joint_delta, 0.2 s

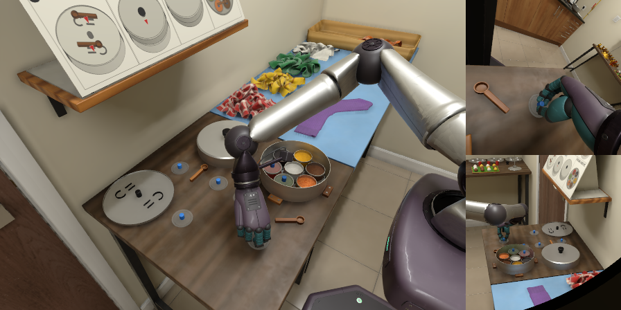R joints 42 85 71 101 -50 67 -92, 400 116 863, 0 0 -100, -72 69 0, 5, tips 15 38 124, 24 58 125, 6 57 125, -10 40 65, -21 39 59. Torso joints 748. Base. Camera 226 444 1465, 44 -60 -67, -82 -57 -3

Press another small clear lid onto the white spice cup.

R508481518508516514505495t502512496i499495498m500494497r500500497l501500497
